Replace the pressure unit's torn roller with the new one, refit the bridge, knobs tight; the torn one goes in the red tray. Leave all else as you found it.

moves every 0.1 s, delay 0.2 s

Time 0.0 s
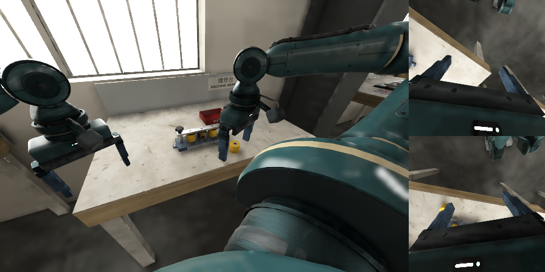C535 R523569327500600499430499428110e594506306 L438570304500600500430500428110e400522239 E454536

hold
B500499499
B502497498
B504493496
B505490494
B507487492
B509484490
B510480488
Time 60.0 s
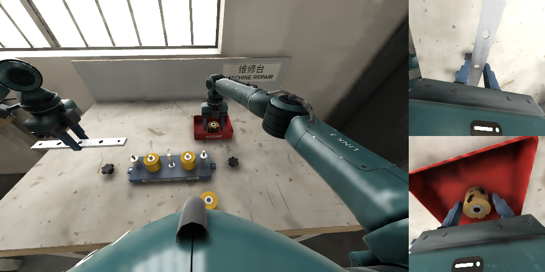C545 R511613374501599488600500506068e547551315 L402584325500600500495500600029e369542258 E497545

R501477499500500500512
R501466500
R499455499
R499458490
R498472476500499500500e532486501 Le499500500
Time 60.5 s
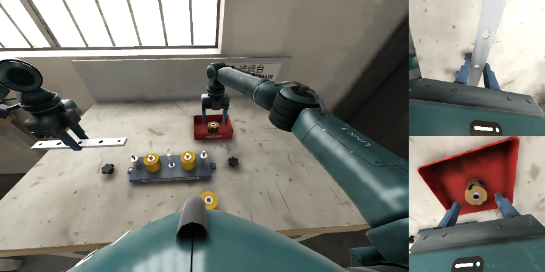C545 R511598374501599488600500506080e551543316 L402584325500600500495500600029e369542258 E497545

R498482465e539490499
R497491456499499500500
R496498449499499500500
R495501446
R495501446500499500500
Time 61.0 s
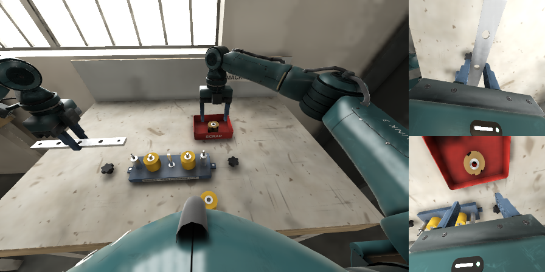C545 R509588354501599488600500507080e570539315 L402584325500600500495500600029e369542258 E497545

R495501447e518502496
R495502446499499500500e515501496
R495502447e510500497
R495502446499499500500
R495501447499499500500
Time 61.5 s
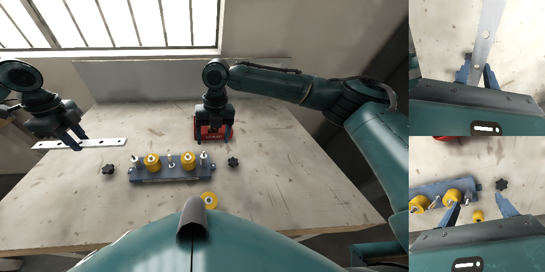C545 R506590324501599489600500509080e580541313 L402584325500600500495500600029e369542258 E497545

R495502447499499500500
R495502446499499500500
R495504449499499500500e490501503
R495517459499499500500e489506503 Le500500499
R497529472
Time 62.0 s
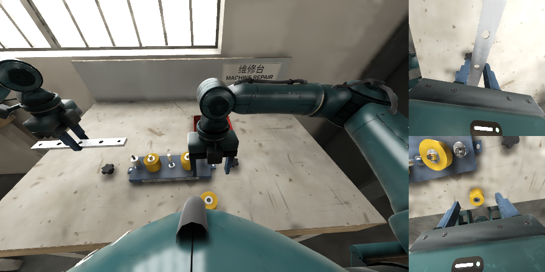C545 R504591295501599489599500511080e578541313 L402584325500600500495500600029e369542258 E497545

R499531486
R499526496
R499515500
R500505500
hold
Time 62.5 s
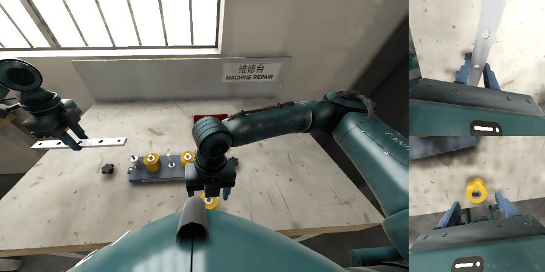C545 R503604288501599488599500511080e576548314 L402584325500600500495500600029e369542258 E497545

hold
R501512502
R501524502
R501526501
R500522501
R500513500
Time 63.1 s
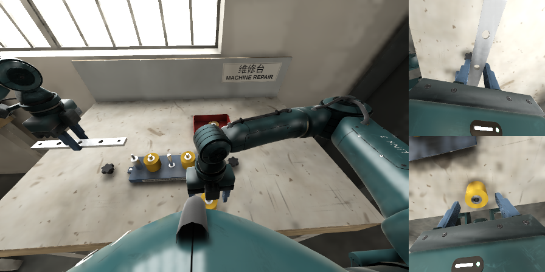C545 R503610288501599488599501512080e576553313 L402584325500600500495500600029e369542258 E497545

hold
R500500500
R500500500500500500460
R500500500500500500460
R500500500500500500460
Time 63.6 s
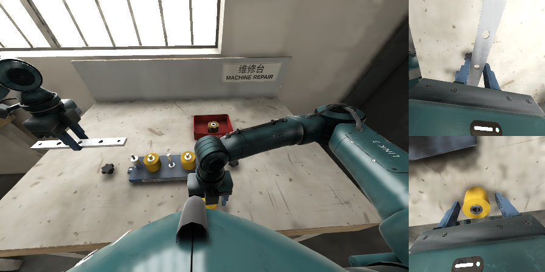C545 R503615288501599488599501512079e576555312 L402584325500600500495500600029e369542258 E497545

R500500500500500500460
R500500500500500500460
R500500500500500500490
R500500500500500500490
R500500500500500500490
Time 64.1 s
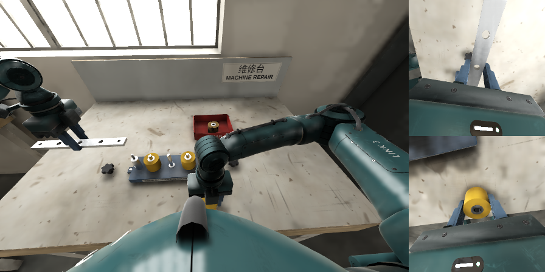C545 R503615288501599488599500512051e576555312 L402584325500600500495500600029e369542258 E497545

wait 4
R500490500
R500478500
R500462501
R497452504500498500500
R488454513500489500500e486471505
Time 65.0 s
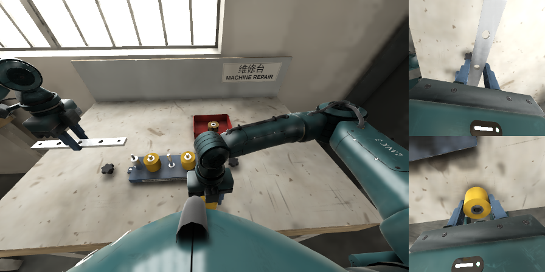C545 R503609288501599488599500512051e576550313 L402584325500600500495500600029e369542258 E497545

R477462523501480500500
R469476531501473501500
R464488536501469501500
R463494537501468501500
R462494538501467501500
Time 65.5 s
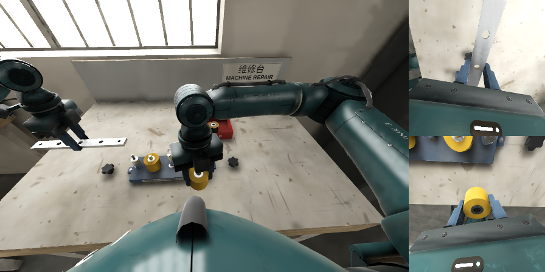C545 R492589300505599489590501544051e562540316 L402584325500600500495500600029e369542258 E497545

R463495538501468501500
R465497536500470500500
R475506526500479500500
R486515515501488500500
R495513506
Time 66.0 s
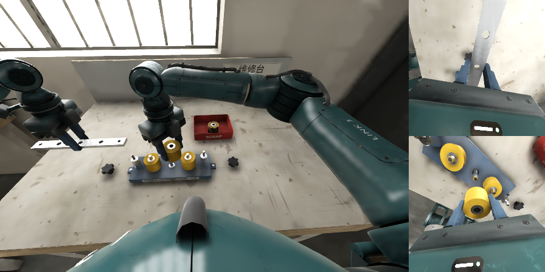C545 R473587320510599493551501586051e541539315 L402584325500600500495500600029e369542258 E497545

hold
R500500500
hold
R500500500
R500502500e499499500
R499505501e499500500
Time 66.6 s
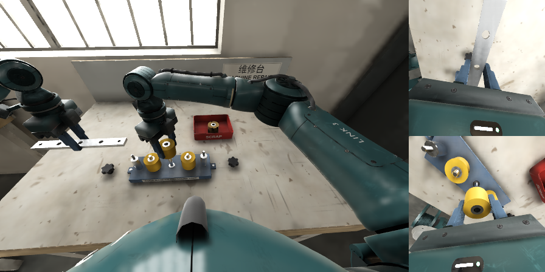C545 R470591322511599494545500589051e539541314 L402584325500600500495500600029e369542258 E497545

R499507501e500502499
R500508500e502503500
R501507500
R500506500
R500505500
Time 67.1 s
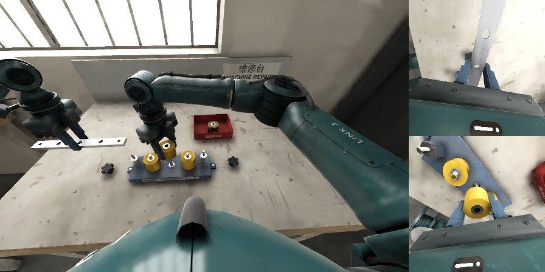C545 R470594323511599494545500589051e539541314 L402584325500600500495500600029e369541258 E497545

hold
hold
hold
R500511500
R500522500
R501524500
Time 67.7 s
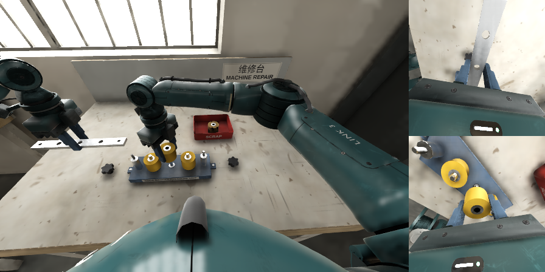C545 R470596323511599494545500589051e539543314 L402584325500600500495500600029e369542258 E497545

R500521500
R501515500
R501509500
R500506500
R500506500
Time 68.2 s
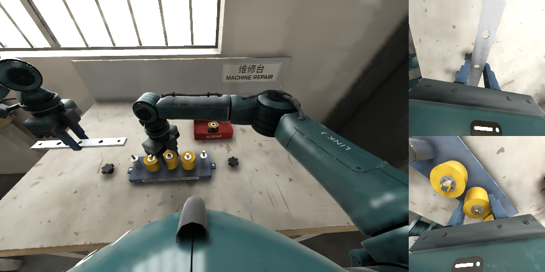C545 R470607322511599495545500589051e539548314 L402584325500600500495500600029e369542258 E497545

hold
hold
R500499500500500500500
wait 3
R500500500500500500515
hold
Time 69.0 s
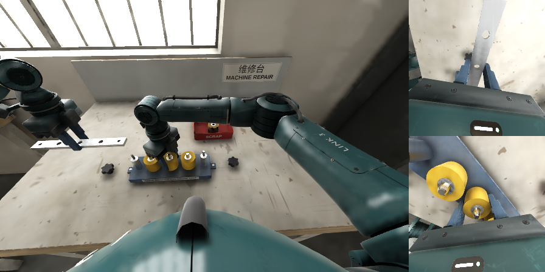C545 R470609322511599495545500589051e539549314 L402584325500600500495500600029e369542258 E497545

hold
hold
hold
R500494500
R501486500 L501499500
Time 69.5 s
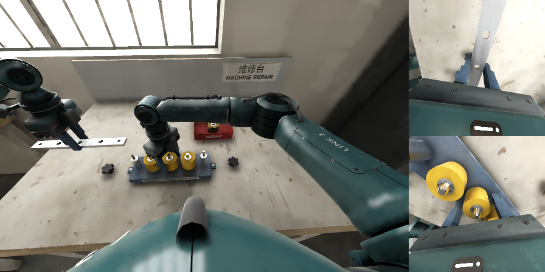C545 R470609322511599495545500589066e539549314 L402584325500600500495500600029e369542258 E497545

R501477500 L514499500
R501471501500500501494 L532500499
R510466501 L545501499
R521464501500500501500 L552500499
R534475502501501502500e538486505 L554500499
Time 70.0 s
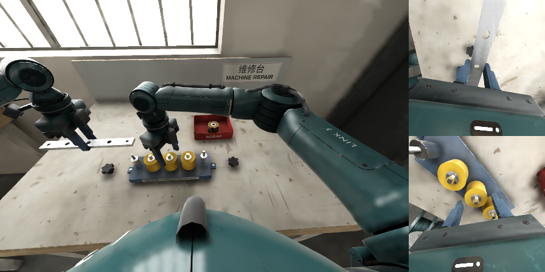C545 R472596323510599495545500589060e541543315 L414584324500600500495500600029e371542264 E497545

R545491503502502502500 L554500499e518498532
R551500503501503502500 L554500499e521496533
R553503503501503502500 L555500499e525498534
R551504503501502502500 L553502499e528500534
R551502503502502503500 L553501500
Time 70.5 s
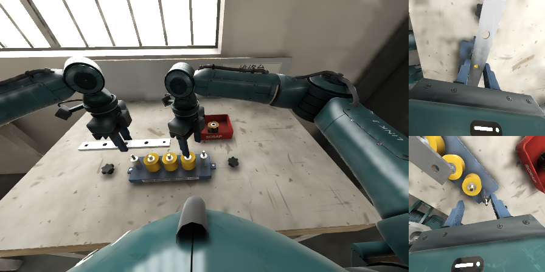C545 R496590324506600497549500587060e568540315 L444585324500600500495500600029e382542282 E497545

R552503503502502503500 L549502499
R551505503501502502500 L543506499
R543515503501502501500 L529512500
R533528502501502501500 L514517500
R519533501 L504513500
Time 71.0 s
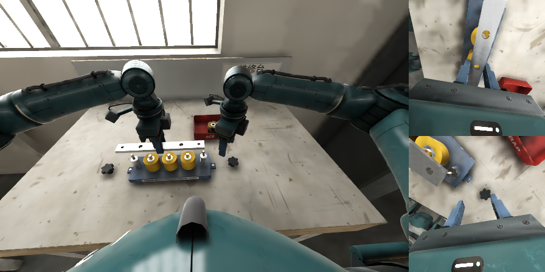C545 R523593326500600500552500586060e595544306 L468588323500600500495500600029e398543296 E497545

R507529500
R501518500
L500499500
hold
hold
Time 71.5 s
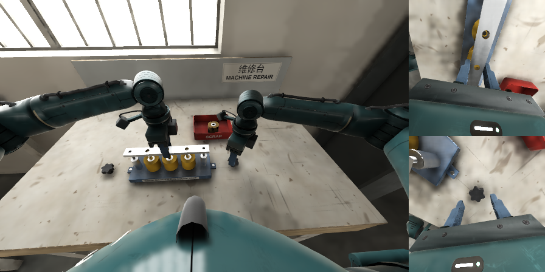C545 R528606326500600500552500585060e600550302 L470591323500600500495500600029e399545297 E497545

L500501500
R500500500 L500503500
L500504500
L499505500
L499506500
L500505499
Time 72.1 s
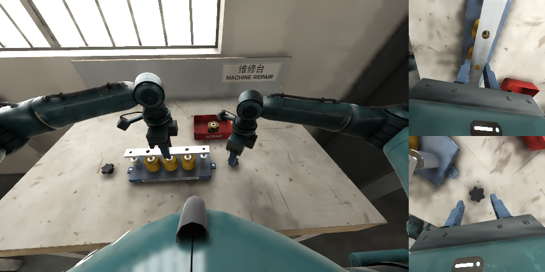C545 R528605326500600500552500585060e600550302 L470593323500600500495500600029e399546297 E497545

L501503499
hold
hold
hold
L500503500
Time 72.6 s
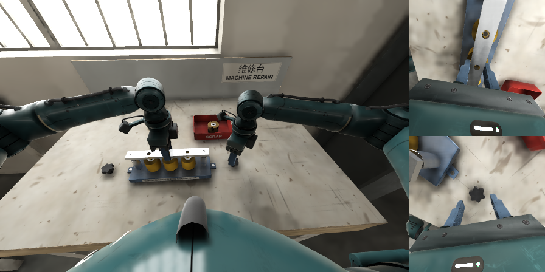C545 R528605326500600500552500585060e600550302 L470595323500600500495500600029e399547297 E497545

L500507500
L500509500
L500508500
L500505500
hold
hold
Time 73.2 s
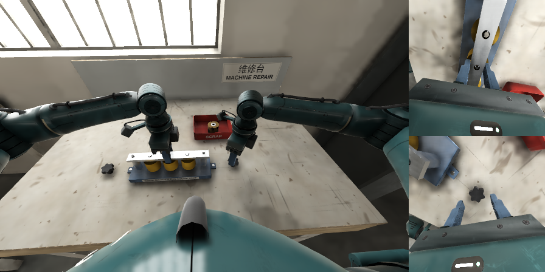C545 R528605326500600500552500585060e600550302 L470599323500600500495500600029e399549296 E497545

L500501500500500500514
hold
hold
hold
L500494500
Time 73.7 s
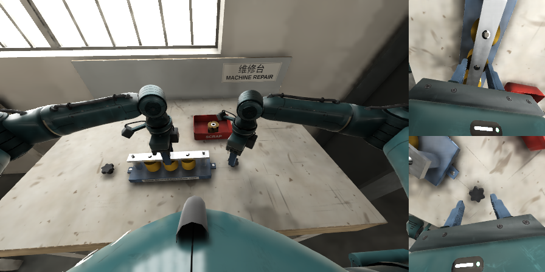C545 R528605326500600500552500585060e600550302 L470599323500600500495500600043e399549296 E497545

L500484500
L495476500500495500516e497485499
L487472499500485500500
L480478499500472500500
L474489499500459500500
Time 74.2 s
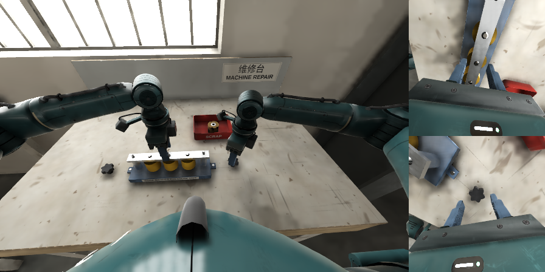C545 R528605326500600500552500585060e600550302 L467590323500600500484500599055e397544295 E497545

L470498498499451500500
L468501498499449500500
L467501498500449501500e479498479
L467501498500448501500e479498477
L467502498499448500500e479497476
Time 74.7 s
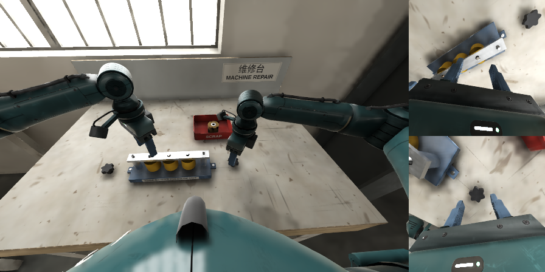C545 R528605326500600500552500585060e600549302 L451587322500600500413500550059e385543285 E497545

L467502498499449500500e482498476
L466501498500449501500
L467501498500449501500
L467502498500449500500
L467502498500449500500
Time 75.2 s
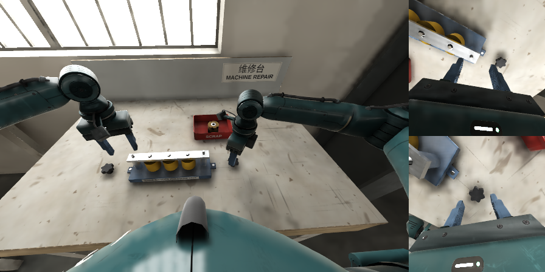C545 R528605326500600500552500585060e600549302 L432588321500600500411500455059e375542272 E497545

L468503498499449500500
L471505498499450501500
L474512499500456501500e493499483
L478522499500467500500
L485529499500480500500
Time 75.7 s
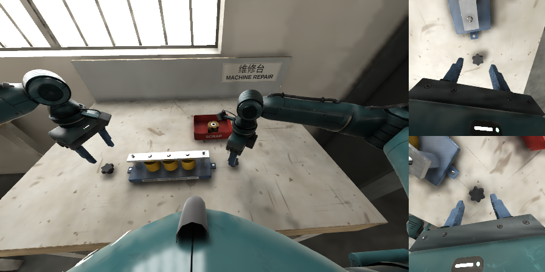C545 R528605326500600500552500585060e600550302 L415591320500600500484500401059e370543260 E497545

L493530499500492500500
L498522500
L500510500
hold
hold
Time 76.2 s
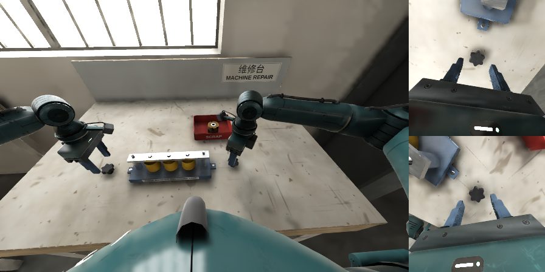C545 R528606326500600500552500585060e600550302 L411604320501600500502500400059e369546257 E497545

hold
R500508500500501500494 L500508500500501500494
R500516500 L500516500
R500519500 L500519500500501500500
R500518500 L500517500500501500500
R500516500 L500516500500501500500
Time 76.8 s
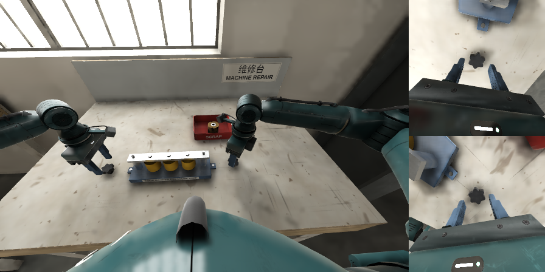C545 R528610326500600500553500585054e600552302 L411608320500600500501500400053e369548257 E497545

R500514500 L500513500
R500508500 L500508500
R500502500
hold
R500500500500501500460 L500500500500500500460
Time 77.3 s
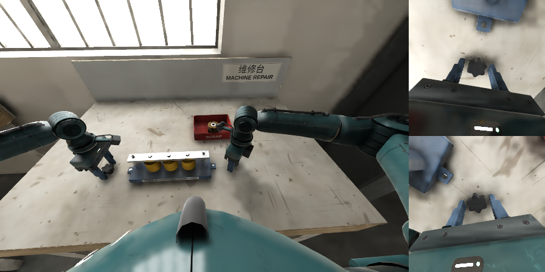C545 R528617326500600500553500585054e600555302 L411615320500600500500500400053e369549258 E497545

R500500500500501500460 L500500500500500500460
R500500500500500500460 L500500500500500500460
R500500500500500500460 L500500500500500500460
R500500500500500500490
R500500500500500500490
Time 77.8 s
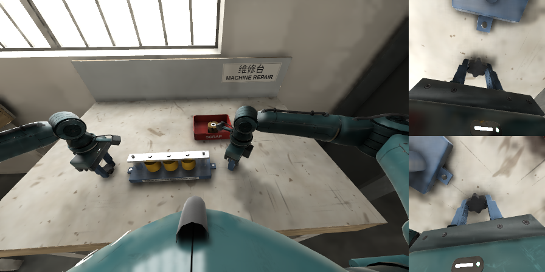C545 R528617326500600500554500584037e600555302 L411615320500600500500500400037e369549258 E497545

R500500500500500500490
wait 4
R500490500 L500490500
R500478500 L500478500
R500464500 L500464500
R499453500e501475503 L501453500
R494450499 L507450500e501485506
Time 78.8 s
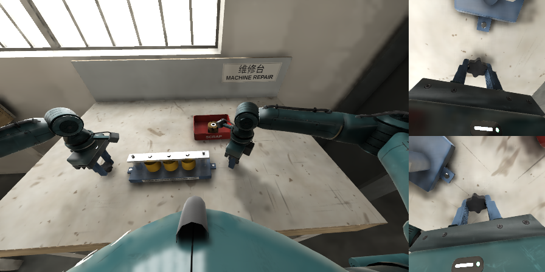C545 R528610326500600500554500584037e600551302 L411609320501600500500500400036e369547257 E497545

R485453498 L515454501
R469467498499499500500 L531468503
R455484497 L544485503
R450494497 L549495504
R453499497 L547499503500500500500
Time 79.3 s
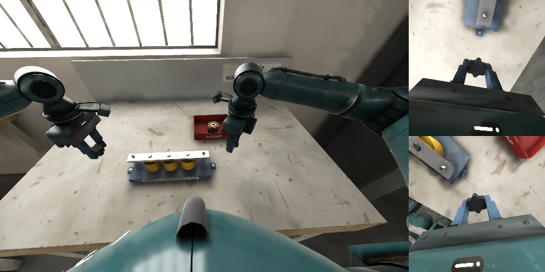C545 R518588325500600499553501585037e589541309 L421586321500600500500500400036e372542267 E497545

R466506497 L535506501
R482513499 L518512501
R492510500 L508510501
R498503500
hold
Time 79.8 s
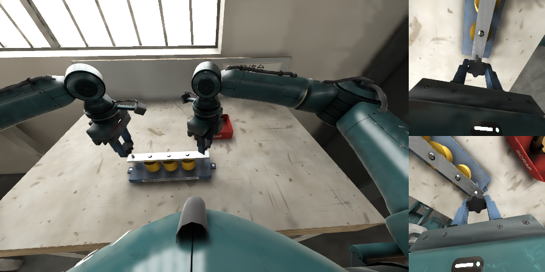C545 R500590324500600499553500585037e574542314 L439588322500600500500500400036e379543277 E497545

hold
R501502500 L499502499
R501504500 L499504499
R501506500 L499506500
R500507500 L500507500
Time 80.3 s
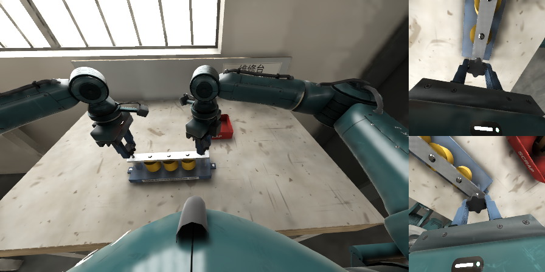C545 R500591324500600500553500585037e575543314 L439589322500600500500500400036e379544277 E497545

R500508500 L500507500
R500507500 L500507500
R500504501 L500505500
hold
hold
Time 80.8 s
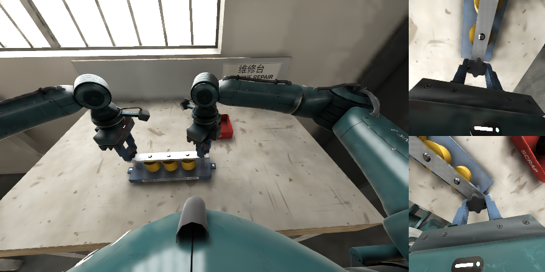C545 R500595324500600500553500585037e575545314 L439593322500600500500500400036e379545277 E497545

R500501500500525500500e501497500 L500502500500524500500e500497500
R500501500499549500500 L500502500500548500500
R500501501499556499500 L500502500500557500500
R500501501499557499500 L500502500500558500500
R500501501498559499500 L500502500500559500500e500499500
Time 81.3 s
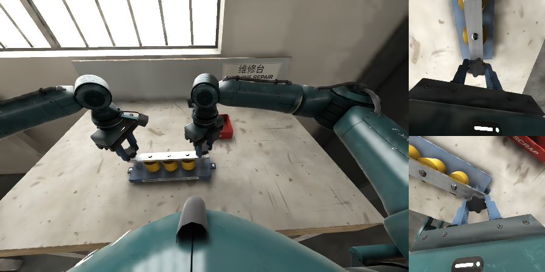C545 R500595324500600500586500552037e575544314 L439593322500600500456500410036e379544277 E497545

R500501502498557500500 L500502500500558499500
R501501502498558500500 L500502500500558499500
R501501502498558500500e500501500 L500502500500558499500
R502501502498558500500 L500502500500558499500e498499498
R502501502498558499500 L500502500500558499500
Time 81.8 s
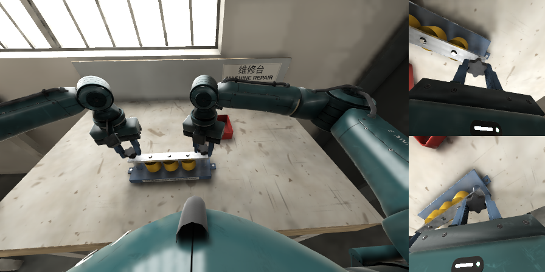C545 R499595324500600501585501448037e574545314 L440593322500600500400500498036e379545278 E497545

R503501502498557499500 L500502500500557499500
R503501502498558499500e500499500 L500502500500559499500
R503501501497558499500 L500502500500558499500
R504501501497557499500 L500502500499557499500e499498499
R504501501497558499500 L500502500499558499500
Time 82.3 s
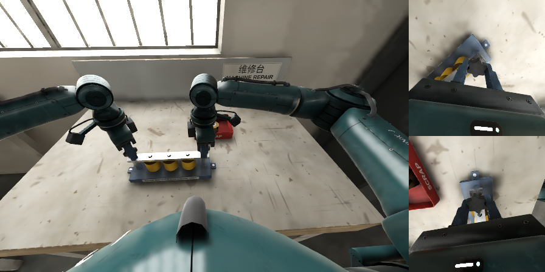C545 R499595324499600501493501400037e574545314 L440593322499600501453499588036e379545278 E497545

R504501500497558500500 L500502500499558499500
R504501500497557500500 L500502500499558499500
R504501499497556500500e503502499 L500502500499557499500
R503501499497557500500e504501499 L500502500499557499500
R503501498497558500500 L500502500499558499500
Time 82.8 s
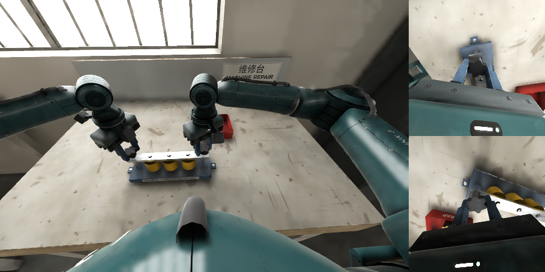C545 R499595325500600502408501460037e574546314 L440593322500600501556499583036e379544277 E497545

R503501498497558501500 L500502500499558499500
R502501498497557501500 L500502500499558500500
R502501498498557500500e503501500 L500502500499558500500e501497500
R502501498498554500500 L500502500499554499500
R501501498498533500500 L500502500499533500500
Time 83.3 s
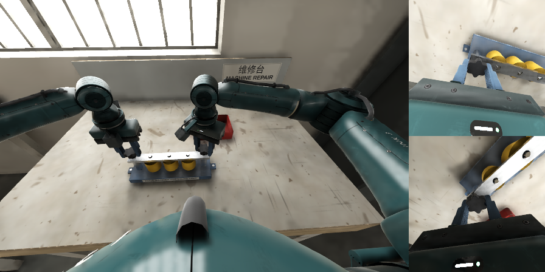C545 R500595325500600501422500563037e575547314 L440593322500600501599500488036e379544277 E497545

R501501499 L500502500499512500500
hold
hold
L500500500500500500500
hold
